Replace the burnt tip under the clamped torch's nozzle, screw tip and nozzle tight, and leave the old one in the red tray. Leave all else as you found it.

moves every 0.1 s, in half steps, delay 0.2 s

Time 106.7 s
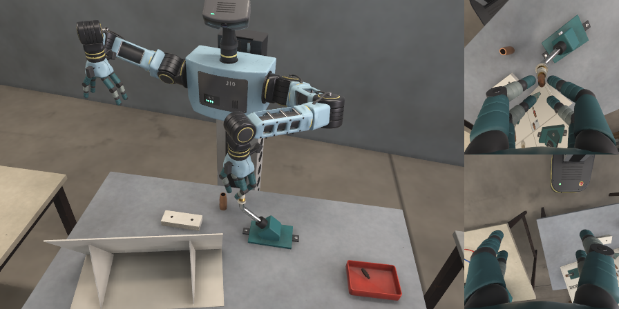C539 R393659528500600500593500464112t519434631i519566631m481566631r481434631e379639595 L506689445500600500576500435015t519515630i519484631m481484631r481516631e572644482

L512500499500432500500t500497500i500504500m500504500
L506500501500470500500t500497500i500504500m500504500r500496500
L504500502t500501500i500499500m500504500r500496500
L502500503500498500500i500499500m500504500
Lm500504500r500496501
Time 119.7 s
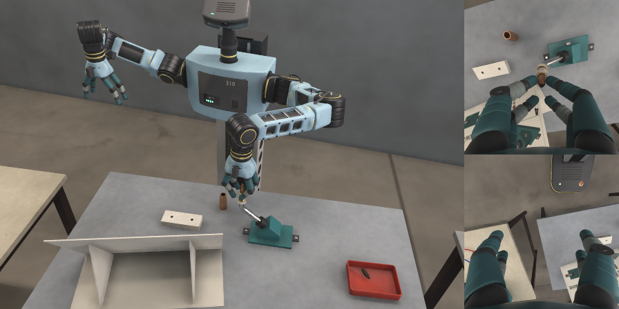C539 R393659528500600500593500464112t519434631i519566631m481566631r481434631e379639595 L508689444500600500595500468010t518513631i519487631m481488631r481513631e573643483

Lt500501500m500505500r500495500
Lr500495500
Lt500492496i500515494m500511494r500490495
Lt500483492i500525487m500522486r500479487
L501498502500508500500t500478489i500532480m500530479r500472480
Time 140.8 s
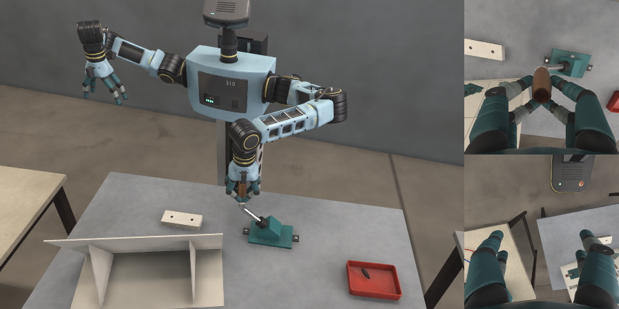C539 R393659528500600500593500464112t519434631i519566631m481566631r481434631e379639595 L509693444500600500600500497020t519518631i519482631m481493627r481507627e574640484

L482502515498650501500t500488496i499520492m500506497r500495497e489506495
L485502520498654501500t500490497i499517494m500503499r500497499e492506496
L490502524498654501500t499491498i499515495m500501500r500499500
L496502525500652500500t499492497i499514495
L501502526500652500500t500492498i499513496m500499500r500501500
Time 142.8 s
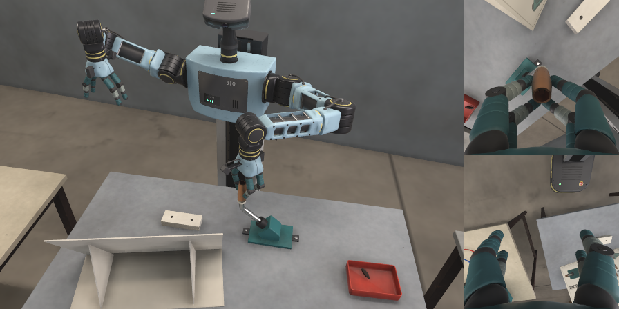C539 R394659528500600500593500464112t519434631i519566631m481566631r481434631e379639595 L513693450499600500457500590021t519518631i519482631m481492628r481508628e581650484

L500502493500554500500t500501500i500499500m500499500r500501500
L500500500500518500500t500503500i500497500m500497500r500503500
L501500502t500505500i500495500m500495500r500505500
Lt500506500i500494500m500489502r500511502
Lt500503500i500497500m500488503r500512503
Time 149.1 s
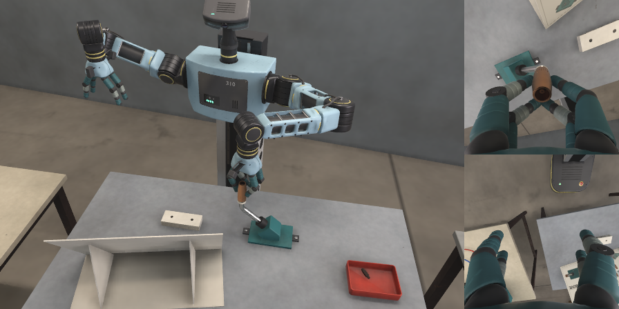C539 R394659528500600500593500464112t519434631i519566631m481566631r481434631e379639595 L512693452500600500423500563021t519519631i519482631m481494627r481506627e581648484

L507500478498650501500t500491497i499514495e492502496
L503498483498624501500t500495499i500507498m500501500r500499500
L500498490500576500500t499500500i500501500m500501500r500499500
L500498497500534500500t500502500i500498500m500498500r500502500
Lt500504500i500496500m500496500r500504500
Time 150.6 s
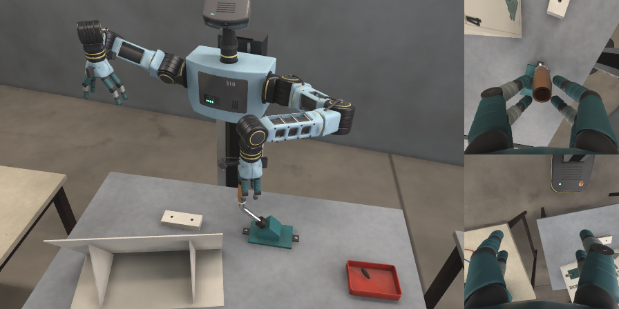C539 R394659528500600500593500464112t519434631i519566631m481566631r481434631e379639595 L514693449500600500480500598032t519524631i519476632m481476631r481524631e581650484

L483500517502348499500e489484498
L479500512500348500500e485488496
L477500509500348500500e482488495
L478498503500348500500e479488495
L479498498500348500500e477486494
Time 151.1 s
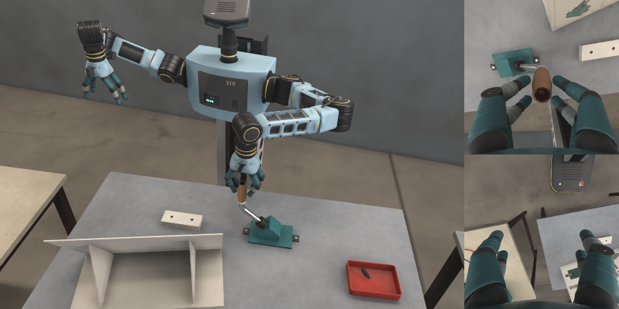C539 R393659528500600500593500464112t519434631i519566631m481566631r481434631e379638595 L510693453500600500403500524032t519524631i519476632m481476631r481524631e580648484

L480500492500348500500e477486494
L482498488500348500500e474486494
L486498483500350500500e478488496
L491498480500350500500e480490497
L497500478500348500500e484490499
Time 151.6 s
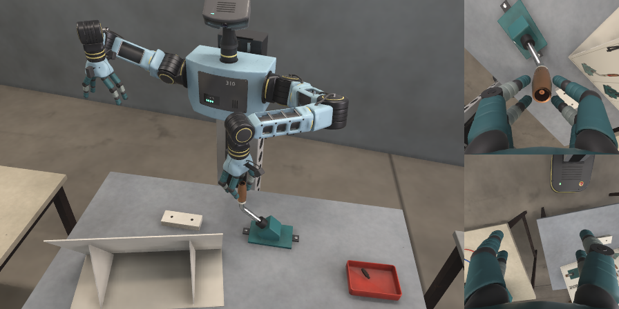C539 R393659528500600500593500464112t519434631i519566631m481566631r481434631e379638595 L505693451500600500437500423032t519524631i519476632m481476631r481524631e575645483

L501500477500348500500e487490499
L507500478500348500500e491488501
L511498480500350500500
L516498484500350500500
L521498488500348500500
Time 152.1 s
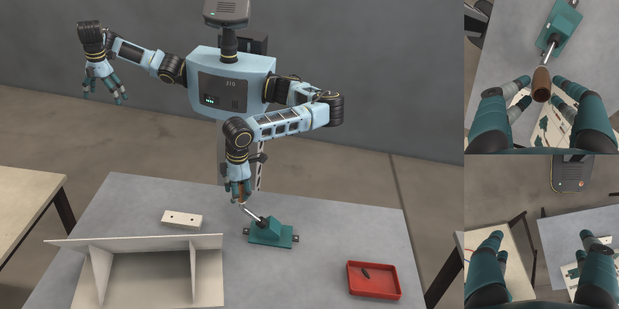C539 R393659528500600500593500464112t519434631i519566631m481566631r481434631e379639595 L505693446500600500542500409032t519524631i519476632m481476631r481524631e572642483

L525498490500348500500
L521500495500376500500t500495500i500506500m500505500r500495500
L513500498500424500500
Lt500495500i500506500m500505500r500495500
Lt500499500i500503499m500502500r500498500
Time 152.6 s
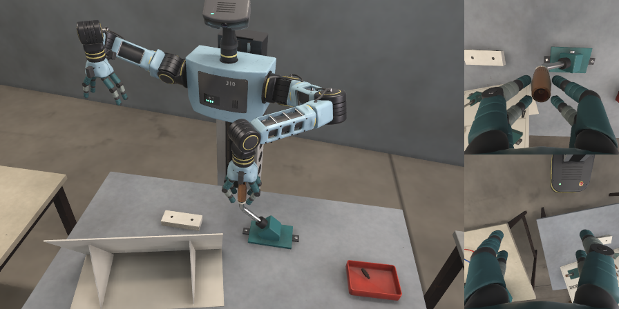C539 R394659528500600500593500464112t519434631i519566631m481566631r481434631e379639595 L509693443500600500600500491028t519522631i519478632m481478631r481522631e574641484

Lt500484493i500526488m500524489r500476489
Lt500470484i500543471m500541472r500459472
Lt500467480i500547464m500542467r500458467
Lt500471484i500542470m500527480r500473480
Lt500472485i500542472m500526482r500474482
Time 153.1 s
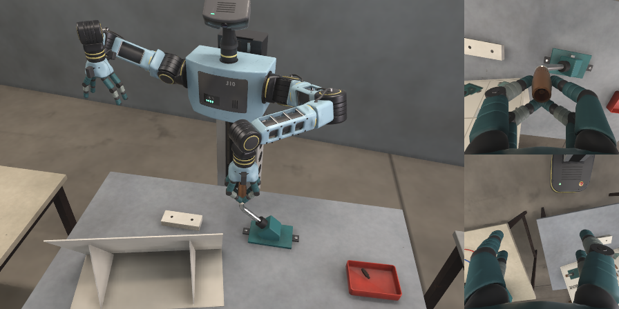C539 R393659528500600500593500464112t519434631i519566631m481566631r481434631e379639595 L509694443500600500600500498019t519518630i519482631m481495625r481505625e574641484

Lt499474487i500540474m500524484r500476484
Li500539475
Lt500475488i500538476m500523485r500477485
Lt500476489i500537478m500522486r500478486
L501496502t500477490i500536479m500521487r500479487
Li500535480m500520488r500480488
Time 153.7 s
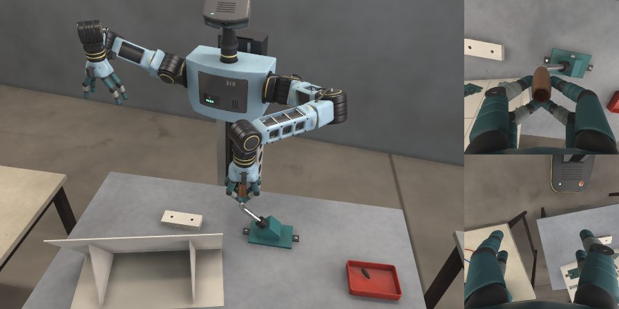C539 R394659528500600500593500464112t519434631i519566631m481566631r481434631e379639595 L509694443500600500600500498019t518518630i519482631m481495626r481505626e574641484

Lt500478490i500534481m500519488r500481488
Lt500479491i500533482m500518489r500482489
Li500532483m500516490r500484490
Lt500480492i500531484m500516491r500484491
Lt500481492m500515491r500485491
L500496503500506500500i500530486m500515492r500485492
L492496503500548500500t500481493i500529486m500514492r500486492
L485496506500598500500e487502495
L481496511500634500500t500482493e483504493
L482496515498648501500t500483493i500528487m500513493r500488493e489504495
L485496520498650501500t500484494i499526488m500511494r500489494
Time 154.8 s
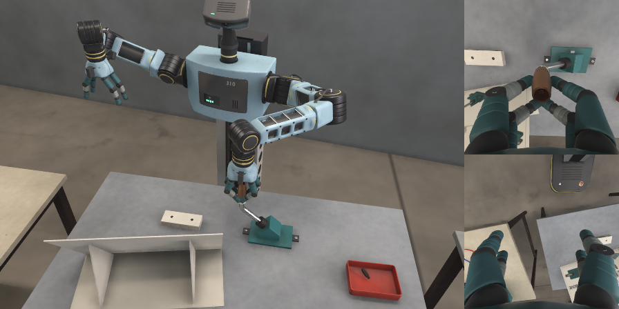C539 R394659528500600500593500464112t519434631i519566631m481566631r481434631e379639595 L508693444500600500597500475020t518518630i519482631m481495626r481505626e573641484

L489496522498652501500t500485494i499525489m500510495r500490495
L494498526500652500500i499524489m500509495r500491495
L498498526500652500500t500485495i499524490m500509496r500491496
L504498527499652498500t500486495i499523490m500508496r500492496
L510496525500652500500i499523490e514508502
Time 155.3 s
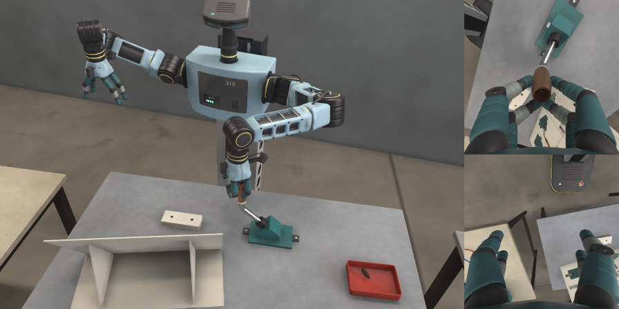C539 R394659528500600500593500464112t519434631i519566631m481566631r481434631e379639595 L504693447499600500521500402020t518518630i519482631m481494627r481506627e573643483

L513498522500650500500t500487495i499522490m500507496r500493496e515506504
L518496519500650500500i499521491m500506497r500494497
L522498514498652501500i499521491
L524498510498652501500i499521491
L525498504498652501500i499521491
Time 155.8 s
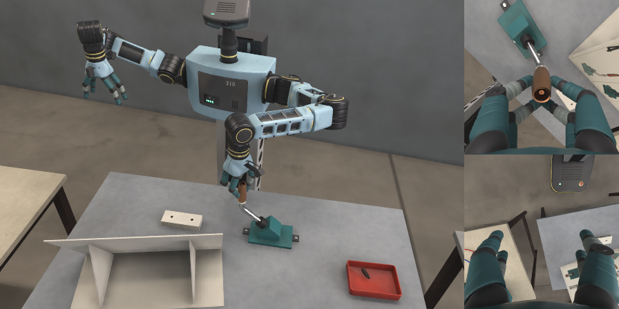C539 R393659528500600500593500464112t519434631i519566631m481566631r481434631e379639595 L506694452500600500421500438021t518518631i519482631m481494627r481506627e576645483

L526498499500652500500e515508504
L524496493499652498500
L522496489499652498500
L518498485498652501500
L513498481498652501500i499521491
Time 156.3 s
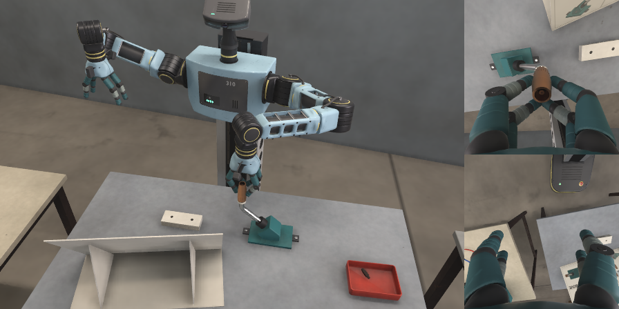C539 R394659528500600500593500464112t519434631i519566631m481566631r481434631e379639595 L511694452500600500410500545021t518518631i519482631m481494627r481506627e580648484

L509496479498650501500i499521491e495506496
L505496479500642500500t500490497i499516494m500505498r500495498e488504494
L501496484500602500500t500497499i500505498m500502499r500498499e489498495
Lt500501500i500499500m500499500r500501500
L500498500498518501500t500503500i500496500m500497500r500503500
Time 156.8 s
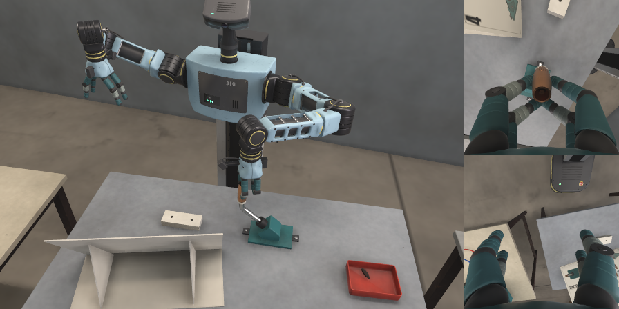C539 R394659528500600500593500464112t519434631i519566631m481566631r481434631e379639595 L514694448500600500500500600021t518519631i519482631m481494627r481506627e581650484

Lt500504500i500495500m500495500r500505500
Lt500505500i500495500m500488502r500512502
Lt500503500i500497500m500487503r500513503
Lt500501500i500499500m500489503r500511503
L502498503500492500500t500499500m500493502r500507502
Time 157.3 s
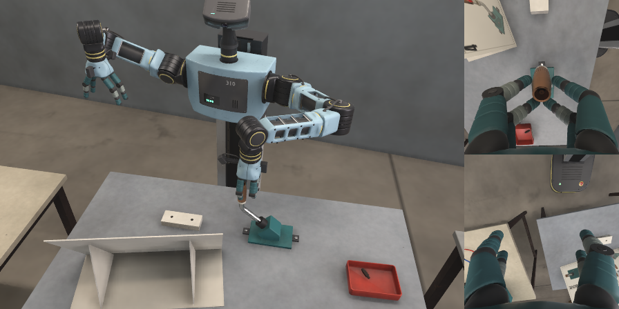C539 R394659529500600500593500464112t519434631i519566631m481566631r481434631e379639595 L513693447500600500524500597031t518524631i519477631m481489628r481511627e580650484

L502498510500450500500m500496501r500504501
L503498518500402500500m500497501r500503501
L499500523500366500500
L494500523500352500500
L489498522500348500500e496488501
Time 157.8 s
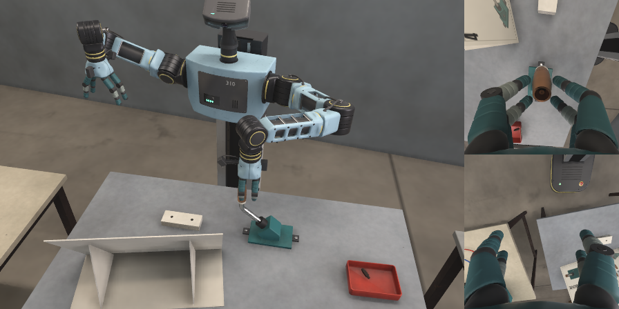C539 R393659528500600500593500464112t519434631i519566631m481566631r481434631e379639595 L514693448500600500500500600032t518524631i519476631m481477631r481523631e581650484

L485498520501348502500e493484500
L482498515501348502500e486484498
L479498512501350502500e483484497
L477500506502348499500
L477498499500348500500
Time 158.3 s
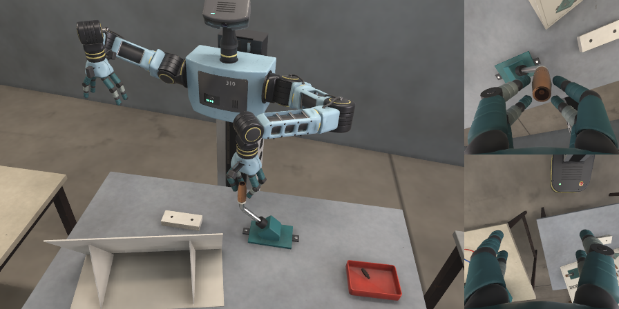C539 R393659528500600500593500464112t519434631i519566631m481566631r481434631e379638595 L511693452500600500411500545032t518524631i519476631m481476631r481524631e580648484

L479500495500348500500
L480500489500348500500
L485500486500350500500
L489498481500350500500e478486496
L493498480500350500500e482484498
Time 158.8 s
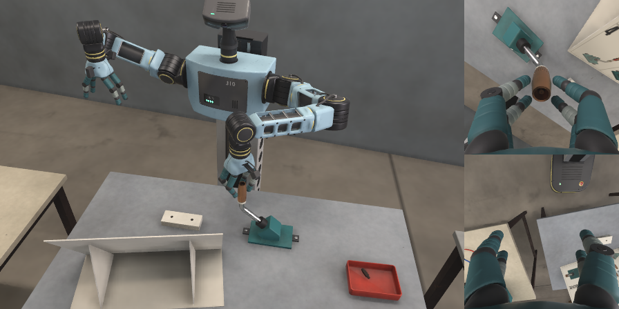C539 R393659528500600500593500464112t519434631i519566631m481566631r481434631e379639595 L506693452500600500421500439032t518524631i519476631m481476631r481524631e576646483

L499498478500348500500e486484500
L504500478500348500500
L509500479500348500500
L513498481500348500500
L518498485500348500500
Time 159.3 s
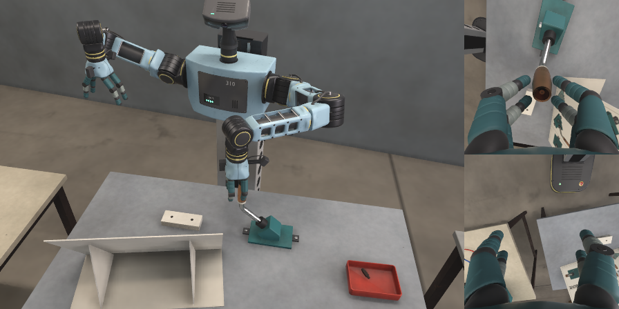C539 R393659528500600500593500464112t519434631i519566631m481566631r481434631e379639595 L504694447500600500520500402032t518524631i519476631m481476631r481524631e572643483

L521498488500350500500e507488507
L523498494500358500500t500495500i500506500m500505500r500495500e510488508
L518500497500398500500e506490505
Lt500495500m500505500r500495500
L504500502t500499500i500501500m500501500r500499500
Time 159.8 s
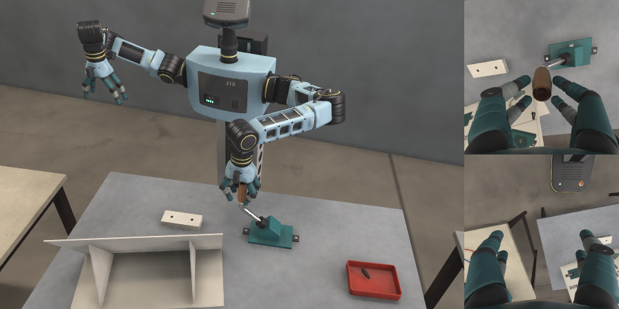C539 R393659528500600500593500464112t519434631i519566631m481566631r481434631e379639595 L508693444500600500597500475031t518523631i519476631m481477631r481523631e573641484

Lt500485494i500523490m500522491r500478491
Lt500472485i500541474m500539475r500461475
Lt500467480i500547464m500543466r500457466
Lt500471484i500543470m500528479r500473479
Lt501472486i500542473m500526482r500474482
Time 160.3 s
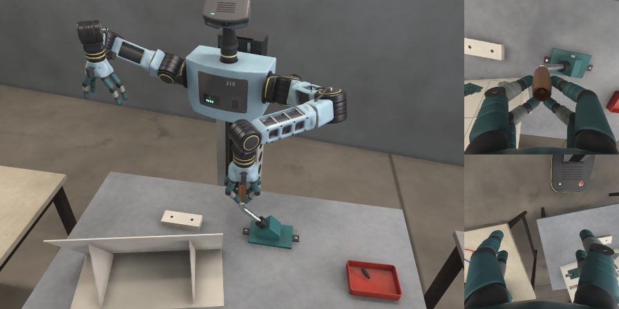C539 R394659528500600500593500464112t519434631i519566631m481566631r481434631e379639595 L509694443500600500600500498020t518518630i519482631m481495626r481505626e574640484

Lt501473487i500541474m500525483r500475483
Lt501474487i500540475m500524484r500476484
Lt500475488i500539476m500523485r500477485
L499496506500508500500t500471485i500543471m500527480r500473480
L492496506500550500500t500462475i500552453m500537464r500463464
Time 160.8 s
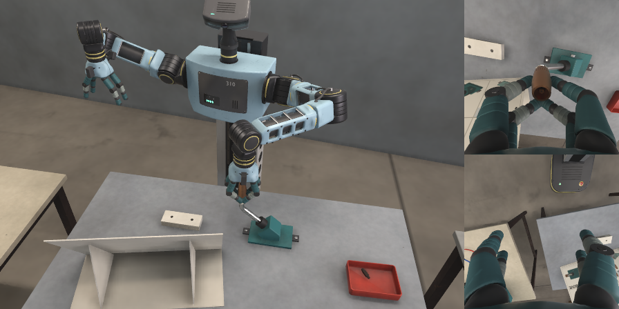C539 R394659528500600500593500464112t519434631i519566631m481566631r481434631e379639595 L509694443500600500600500498019t518518630i519482630m481495626r481505626e574640484

L486496508500596500500t500461473i500552449m500538461r500462461
L482498513500628500500m500538460
L483496517500638500500r500462460
L486498522500638500500
L490496524498638501500e495504496
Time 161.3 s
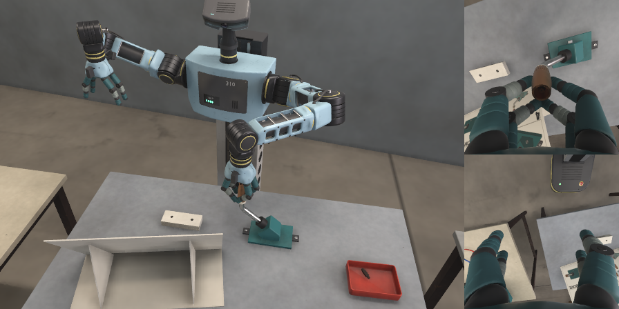C539 R393659528500600500593500464112t519434631i519566631m481566631r481434631e379639595 L506694444500600500585500448018t517517629i519483630m481496626r481504626e573642483

L496498525498638501500
L501496526498636501500
L506498525499636498500
L510498525499636498500
L515498521499636498500
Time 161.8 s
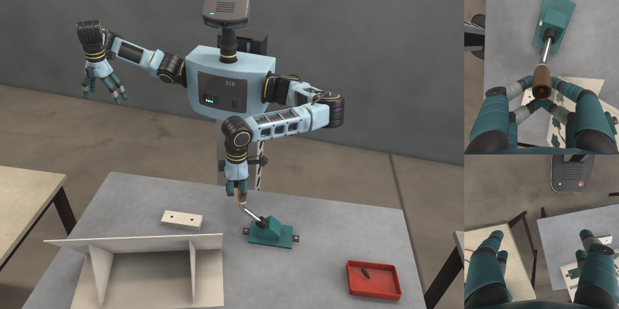C539 R393659529500600500593500464112t519434631i519566631m481566631r481434631e379639595 L504694448499600500502500400017t517517629i519483630m481496626r481504626e573643483

L518498519500636500500e515506504
L522498514500636500500
L524498510500636500500
L526498506498636501500
L527498500498636501500t502462474i499552448
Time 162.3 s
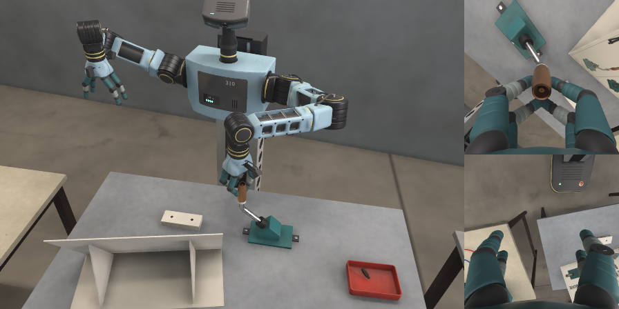C539 R393659529500600500593500464112t519434631i519566631m481566631r481434631e379639595 L506694453500600500417500444017t517516629i519483630m481496626r481504626e576645483

L527498496498636501500
L525498490498636501500e515508504
L521498485498630501500e510504503
L517498483498620501500
L510498483498604501500
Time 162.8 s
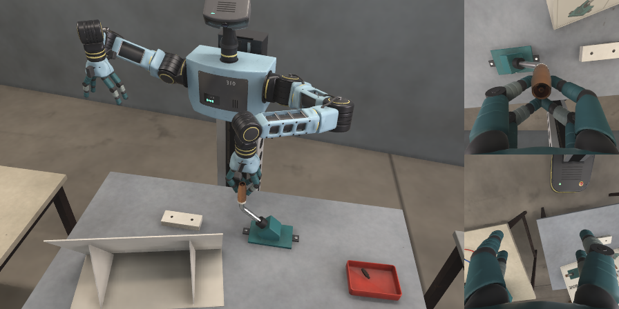C539 R394659529500600500593500464112t519434631i519566631m481566631r481434631e379638595 L511694453500600500408500539017t519516629i519483630m481496626r481504626e580649484

L506498484498590501500
L502498486500572500500
L499498488500558500500
L496498491498538501500
hold
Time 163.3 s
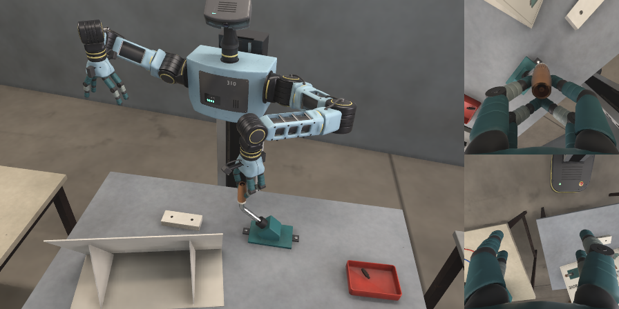C539 R394658529500600500593500464112t519434631i519566631m481566631r481434631e379638595 L514694451500600500454500589017t520516629i519483630m481496626r481504626e581650484

hold
L493498497
hold
Lt498470483i500545465m500532473r500468473
Lt499489496i500519492m500513493r500487493
Lt500501500i500499500m500499500r500501500
Lt501503500i500497500m500497500r500503500
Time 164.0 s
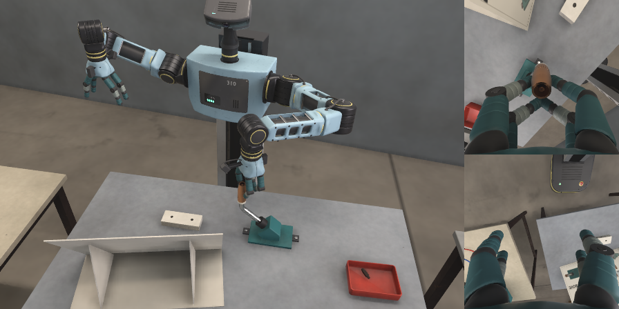C539 R394658529500600500593500464112t519434631i519566631m481566631r481434631e379638595 L515694450500600500465500594017t520517629i519483630m481495626r481505626e581650484

hold
hold
L501498504500494500500t500503500i500497500m500494501r500506501
L501498509500462500500t499505501i500497500m500489503r500511503
L496498512500424500500t499505501i500497500m500487504r500513504
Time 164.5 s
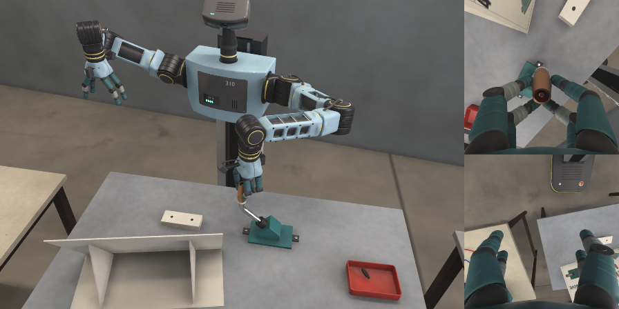C539 R393659528500600500593500464112t519434631i519566631m481566631r481434631e379639595 L513694450500600500465500594025t520520630i519479631m481492626r481508626e581650484

L490498514500396500500t499501501m500489503r500511503e496490501
L488498514500384500500t499497501i500504501m500499503r500501503e493486500
L485498513500382500500i500504500
L485498510500388500500t499496500i500504500m500503501r500497501
L490500507501422502500t500495500i500505500m500505500r500495500
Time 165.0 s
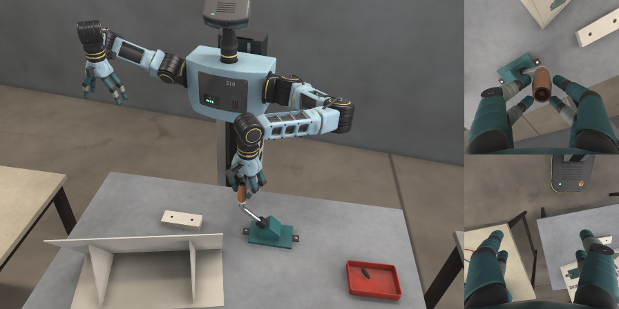C539 R393659528500600500593500464112t519434631i519566631m481566631r481434631e379639595 L512694452500600500418500557029t519523631i519478631m481480631r481520631e581649484

Lt500495500i500501500m500506500r500494500
L500500503500488500500t500498500
Lt500501500m500505500r500495500
Lm500506500r500495500
Lm500506500r500495500
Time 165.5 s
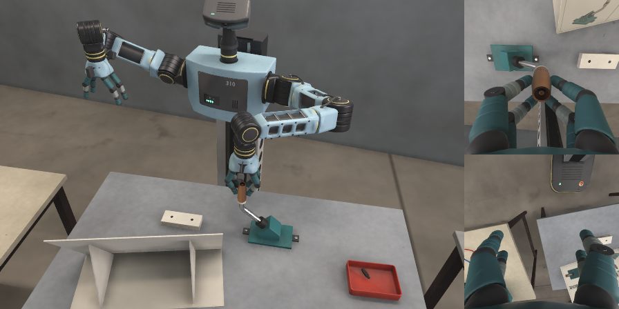C539 R393659528500600500593500464112t519434631i519566631m481566631r481434631e379639595 L510694453500600500401500517024t519519631i519479632m481487631r481513631e579648484

Lm500506500r500495500
Lm500505500r500495500
L501498502t500483493i500525489m500523487r500477487
Lt500468482i500545469m500540464r500460465
Lt500459471i500553449m500546442r500453443
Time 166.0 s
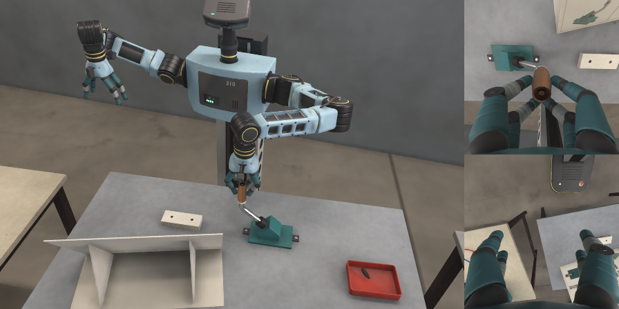C539 R394659528500600500593500464112t519434631i519566631m481566631r481434631e379639595 L510694453500600500401500517024t519520631i519480631m481494632r481507632e579648484

L501498502500502500500t500461472m500545443
L504496502498514501500i500552449m500545444
L506496501498526501500t500462473
L507496500500536503500
L507496500501536502500
L507496500500526500500
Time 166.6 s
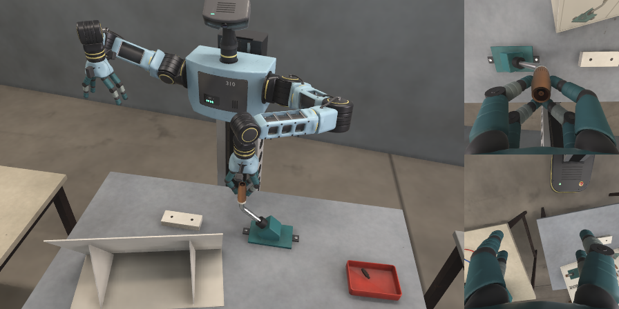C539 R393659528500600500593500464112t519434631i519566631m481566631r481434631e379639595 L510694453500600500403500523018t519517629i519482631m481496630r481505630e579648484

L504498499498516501500
L503498500498508501500
hold
hold
Lt497469482i501546466m500540462r500460462
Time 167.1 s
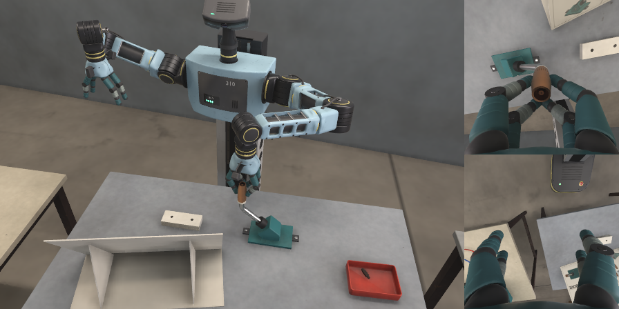C539 R393659529500600500593500464112t519434631i519566631m481566631r481434631e379639595 L511694453500600500407500538018t521517629i519482631m481496630r481505630e580649484

Lt499489495i500519492m500517490r500483490
Lt500501500i500499500m500499500r500501500
Lt500503500i500497500m500497500r500503500
Lt500504500i500495500m500495500r500505500
Lt499516501i500484500m500477500r500523500
Lt498518501i500484500m500477500
Lt498510501i500492500
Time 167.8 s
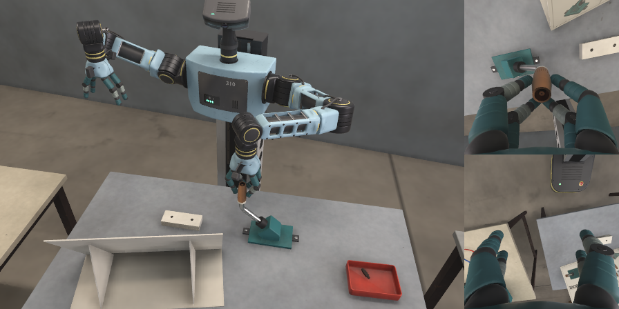C539 R393659528500600500593500464112t519434631i519566631m481566631r481434631e379639595 L511694452500600500408500539026t521521630i519479631m481493631r481508631e580649484

Lt498499500i500499500m500490500r500509500
Li500503500
L501496502
L501478502
L501454502
